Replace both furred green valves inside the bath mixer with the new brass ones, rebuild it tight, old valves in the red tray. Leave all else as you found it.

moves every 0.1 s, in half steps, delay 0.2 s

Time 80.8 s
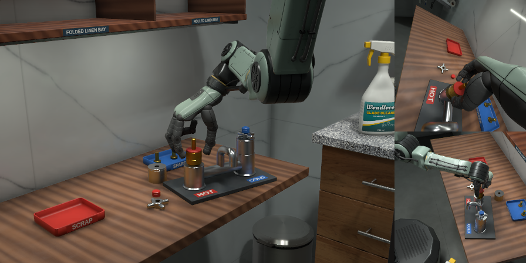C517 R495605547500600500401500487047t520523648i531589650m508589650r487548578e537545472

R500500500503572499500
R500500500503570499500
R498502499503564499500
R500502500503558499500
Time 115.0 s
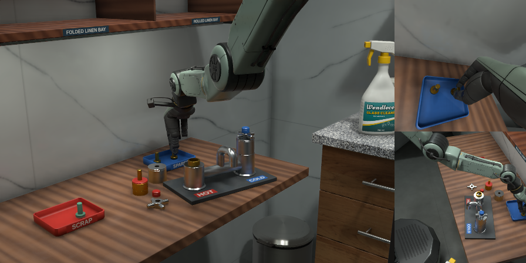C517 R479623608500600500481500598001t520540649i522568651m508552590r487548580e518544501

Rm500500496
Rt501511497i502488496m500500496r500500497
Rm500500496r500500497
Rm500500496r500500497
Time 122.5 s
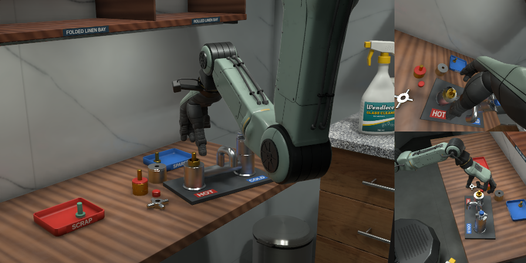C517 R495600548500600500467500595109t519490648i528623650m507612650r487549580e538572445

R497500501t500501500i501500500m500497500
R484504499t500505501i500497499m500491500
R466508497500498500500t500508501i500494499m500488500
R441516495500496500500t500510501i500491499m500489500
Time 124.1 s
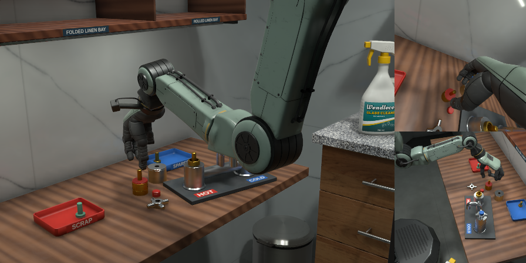C517 R459609545500600500461500592053t519520649i530592650m508591650r487549580e528569453

Rm500501500
Ri500499500
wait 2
R500516500
R500530500500498500500
R500538500
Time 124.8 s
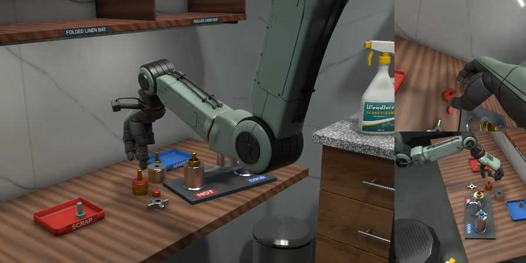C517 R459609545500600500461500592052t519520649i530591650m508592650r487549580e528569453

R502540501
R503538499
R501536498
R500532500
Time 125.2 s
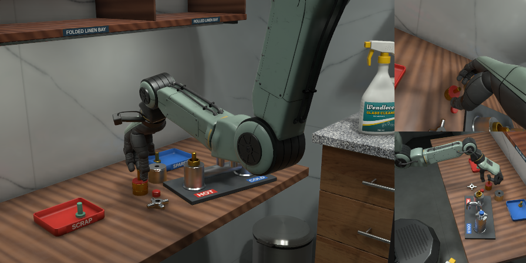C517 R459618545500600500460500592052t519520649i530591650m508592650r487549580e528570452

R500526500
R501514498
hold
hold
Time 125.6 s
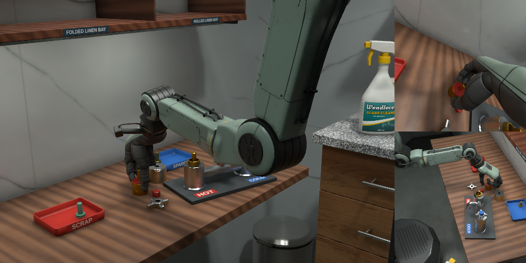C517 R459625545500600500460500592052t519520649i530591650m508592650r487549580e529570452

R500500500
Rt500502500i500499500m500498500
Rt500505500i500496500m500495500
Rt500505500i500496500
Rt500505500i500496500m500495500
Rt500504500i500496500m500495500
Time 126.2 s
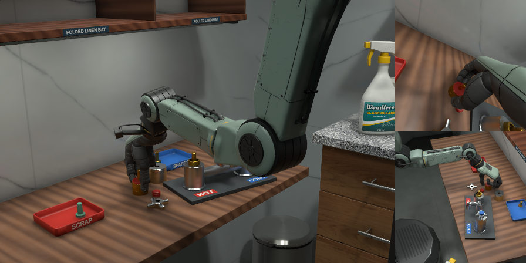C517 R459625545500600500460500592047t520523649i530589650m508588650r487549580e529570451

Rt500504500i500496500m500495500
Rt500501500i500496500m500495500
Rt500499500i500496500m500495500
Ri500496500m500501500
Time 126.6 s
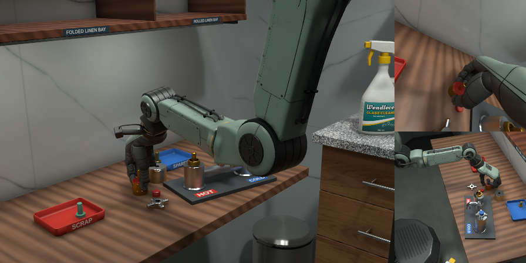C517 R459625545500600500460500592037t520527649i530584650m508583650r487549580e529570451

Ri500496500m500501500
Rt500506499i500499500m500497499
Rt501516497i500495499m500492498r500500498
Rt502525494i499491497m500488496r500500496
Ri499490497
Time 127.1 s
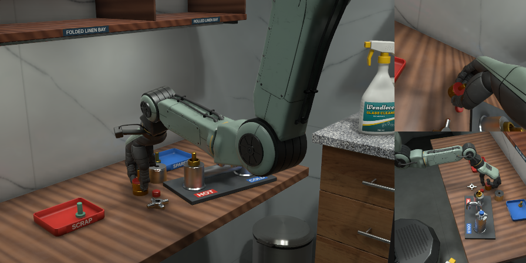C517 R459625545500600500460500592037t519526649i531581650m508581650r487549580e529570451

Rt501518496i499492498m499492497r500500496
Rt501517496r500500497
Rr500500497
Rr500501497
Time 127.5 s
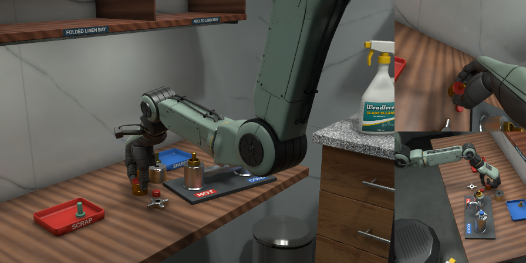C517 R459625545500600500460500592033t520528649i531581650m508580649r487549575e529570451

hold
Rr500501497
R500490500e499490502
R500474500r500501497e499474502
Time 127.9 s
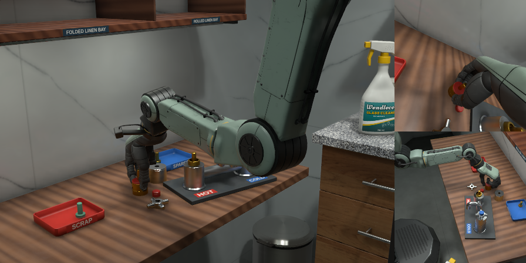C517 R459625545500600500460500592033t520528649i531581650m508580649r487549571e529570451

R500458500t501519495m500491497e499462502
R500448500t501517496m500492497r500501498e499458502
R500448500t501520495i499490497m500491497r500501499e499458502
R500452500t501522494i498489497m500489496e499458502
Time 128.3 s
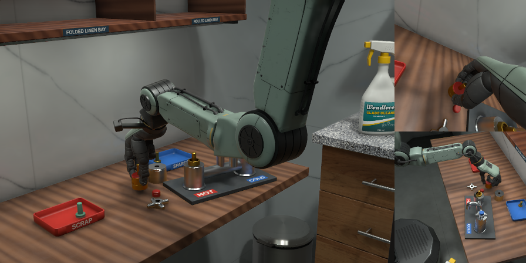C517 R459619545500600500460500592033t520529649i531581650m508580649r487551568e529565451

R500458500t502523494i498488497e499458502
R500460500t502524494m500488496e500458500
R500468500e500458500
R500484500e500474500
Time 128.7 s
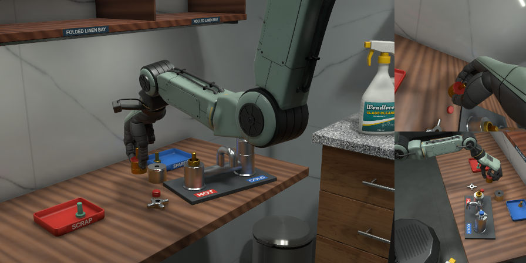C517 R459609545500600500460500592032t520529648i530581650m508580649r487551567e529556452

hold
hold
hold
hold
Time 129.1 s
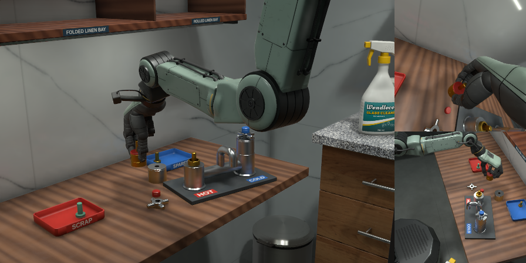C517 R459605545500600500460500592032t520529649i530581650m508579650r487552567e529550452

R507496500500490500500
R514492500500478500500
R523490501499466502500
R529488502499458502500
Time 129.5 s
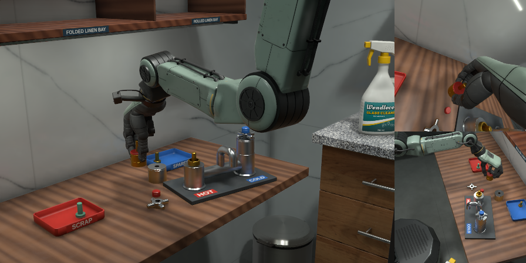C517 R460605545500600500457500590032t520529649i530581650m508579650r487552567e529550451

R531486504500452500500
R531486504500450500500
R534486503500448500500
R537486502500446500500
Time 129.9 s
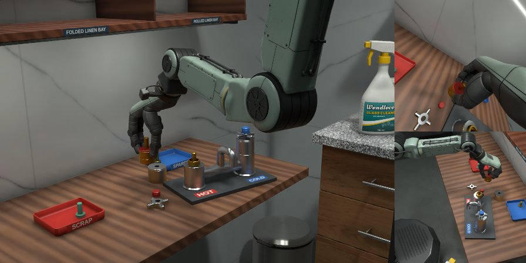C517 R466603545500600500432500573032t520529649i530581650m509579650r487552567e533550452

R537486502498444499500
R536486504498444499500
R536486504498444499500
R537486502498444499500
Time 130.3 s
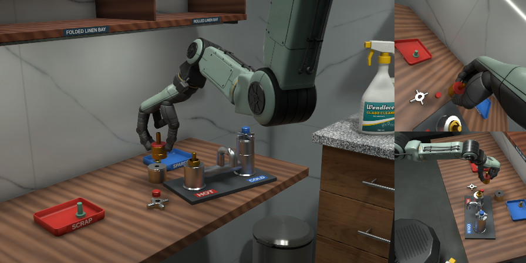C517 R473600546500600500408500539032t520529649i530581650m509579650r487552567e534549458

R538486504498444499500
R537488502498444499500
R537490502498442499500
R537494502498444499500
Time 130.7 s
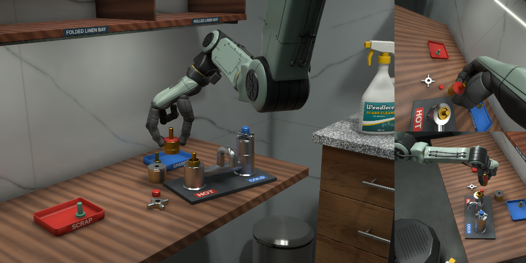C517 R481597546499600501400499497032t520529649i530581650m509579650r487552567e534546469

R535496501498446499500
R535500501499448497500
R528502501499456497500
R521502501498468496500
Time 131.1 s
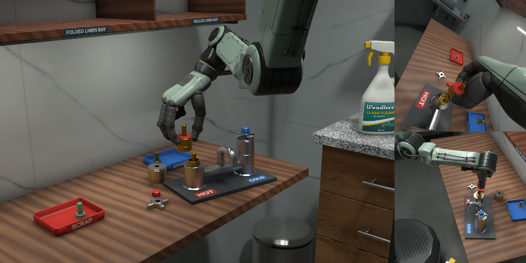C517 R489595547499600500410499456032t520529649i530581650m509579650r487552567e533541481

R512500500499482497500
hold
hold
R498498499498500499500
